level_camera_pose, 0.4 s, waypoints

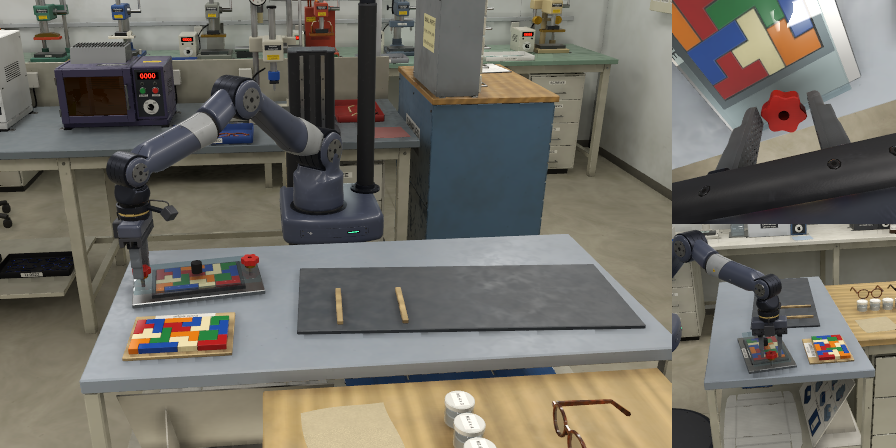R -425 659 1355, 1 100 0, 2 -1 -100, 45. Base. Camera 716, 0 38 92, 100 0 0
R394665589501600500502499400045 B500500500

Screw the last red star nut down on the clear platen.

R394665589501600500518500402027
